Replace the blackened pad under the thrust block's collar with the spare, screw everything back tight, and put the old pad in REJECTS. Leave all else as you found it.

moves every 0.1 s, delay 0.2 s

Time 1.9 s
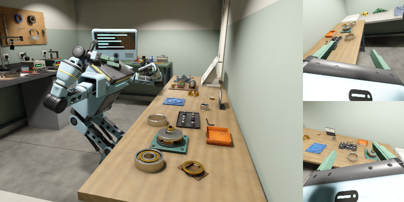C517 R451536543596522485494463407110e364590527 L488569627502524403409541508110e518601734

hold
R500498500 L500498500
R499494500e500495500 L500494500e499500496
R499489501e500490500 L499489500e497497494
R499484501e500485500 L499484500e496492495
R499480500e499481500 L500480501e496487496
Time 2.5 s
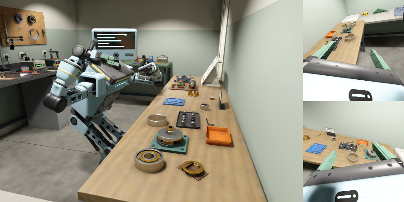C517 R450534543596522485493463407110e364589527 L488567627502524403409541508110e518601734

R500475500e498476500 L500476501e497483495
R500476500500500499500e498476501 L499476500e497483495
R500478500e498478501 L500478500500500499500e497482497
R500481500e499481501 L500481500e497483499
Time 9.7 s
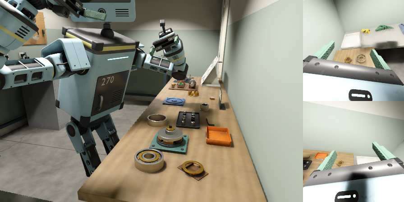C517 R459481408592522469478463410110e365532411 L510514485486524404412541524110e545554587

L510520491508499500500e501496500
L515530487512498500500e502493501
L521540486516497500500e502492501
L526550488519497500500e503491500
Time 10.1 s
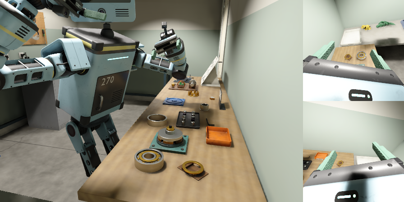C517 R459481408592522468478463410110e365532411 L514522481487535407412538527110e545552587

L532560491523496500500e503489501
L538566497525495501500e503488501
L543568504526494500500e503486502
L547572513527493500500e503487502
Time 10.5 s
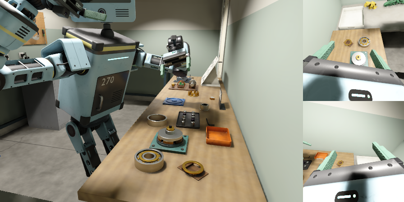C517 R459481408592521468478463410110e365532411 L528546478492563423410528532110e546548587

L550570523528492500500e503486502
L551566533528492501500e502486503
L550559540526491501500e502487504
L549550545524491501500e502487504
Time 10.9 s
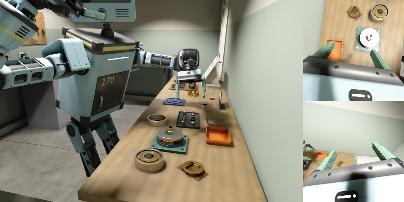C517 R459481408592522469478463410110e365532411 L549577487498589454406514531110e547542588

L545542547521491501500e501489504
L541532547519491501500e501489504
L535524544516492500500e501490503
L528519538513493500500e501494503
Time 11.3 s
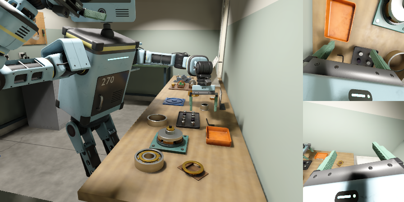C517 R459481408592521468478463410110e365532411 L568595507500599484402503521110e548537590

L521510529509495500500e500494502
L513507519506497501500e500496501
L506503509503498500500
L501502503
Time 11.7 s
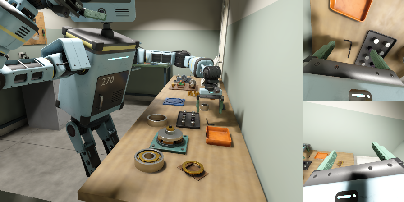C517 R459481408592521468478463410110e365532411 L578601520500600498401500513110e548535591

hold
hold
hold
L501504506500501500460
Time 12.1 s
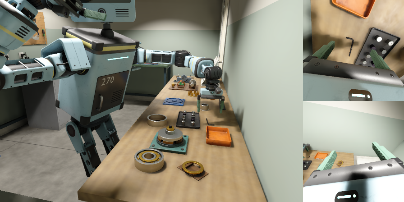C517 R459481408592522469478463410110e365532411 L578602521500600500401500512110e548535591

L502510512501501500460
L503519519501501500460
L504525521500501500460
L503528518500500500460
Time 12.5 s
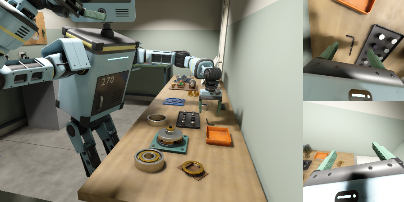C517 R459481408592522469478463410110e365532411 L579604524500600500401500513082e548536593

L502526510500500500460
L501521504
L500516501
L500510500
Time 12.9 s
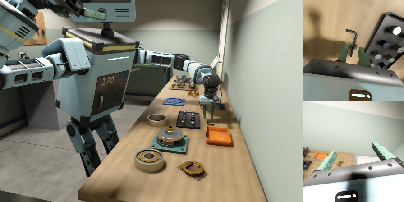C517 R459481408592522469478463410110e365532411 L580616531500600501401500514024e548541598

L500507500
hold
hold
L500500500500500500480
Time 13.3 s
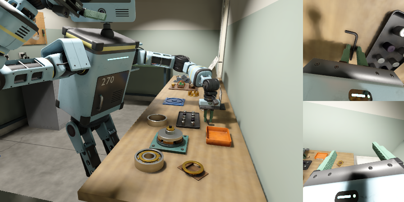C517 R459481408592522469478463410110e365532411 L580620531500600500401500514020e547543597

hold
L500500500
hold
hold
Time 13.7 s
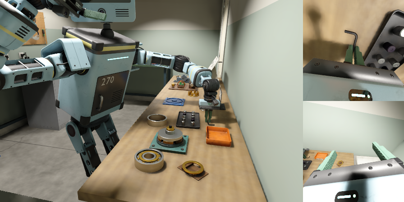C517 R459481408592522469478463410110e365532411 L580620531500600501401500514006e547543597

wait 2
R501502499501500500500
R502505497503500500500
R503508495505500501500
R504511493506500501500
R505514492508500501500e508510497
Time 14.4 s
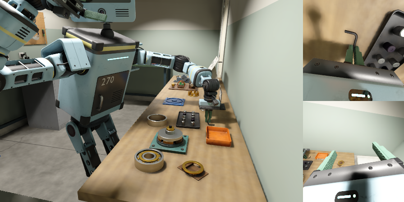C517 R460483407592523469478466408110e365533411 L580620531500600500401500514006e547543597

R507518491510500502500e508511497
R510521490512500502500e509512497
R512525491513500503500e512514496
R514528492514500503500e514516496 L500501500
